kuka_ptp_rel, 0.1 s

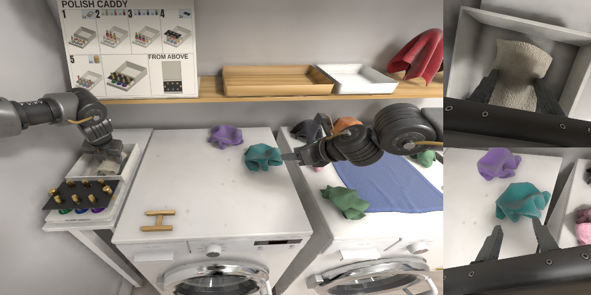R joints 112 56 -121 125 -34 -24 -60, 567 -257 138, 63 35 -70, 48 -88 0, 51. L joints 101 32 -122 74 -67 -6 -47, 668 405 44, 27 26 -93, 5 -96 -26, 62. Torso joints 703. Base. Head -3 41. Camera 134 -4 556, 75 -4 -66, -5 -100 0

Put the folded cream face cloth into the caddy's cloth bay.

L: PTP_REL {A1 0.48, A2 -0.15, A3 -0.05, A4 0.35, A5 -0.65, A6 -0.16, A7 0.29}
